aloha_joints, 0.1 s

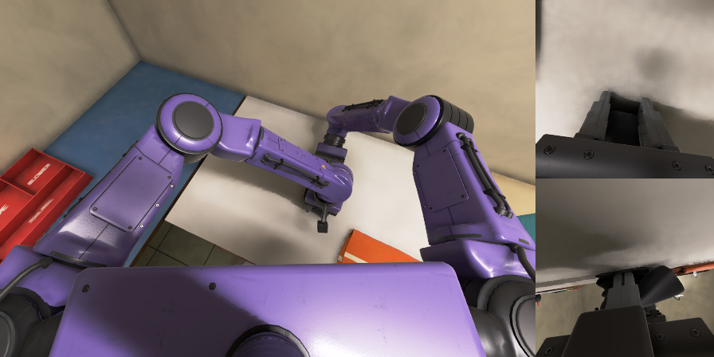R joints 90 11 21 55 32 -112 58, 422 -186 803, -79 28 -54, -33 -94 0, 2. L joints 95 -20 57 82 -61 -66 91, 322 -160 797, 0 0 -100, 42 91 0, 39. Torso joints 766. Base. Camera 112 -1 1461, 44 -1 -90, -2 -100 0
[1.653, -0.355, 0.990, 1.436, -1.069, -1.154, 1.587, 0.41, 1.579, 0.196, 0.363, 0.967, 0.559, -1.956, 1.020, 0.02, 0.766, 0.000, 0.000, 0.000]

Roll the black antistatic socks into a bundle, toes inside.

[1.653, -0.355, 0.990, 1.436, -1.069, -1.155, 1.587, 0.41, 1.604, 0.213, 0.367, 1.036, 0.578, -1.972, 1.035, 0.00, 0.766, 0.000, 0.000, 0.000]
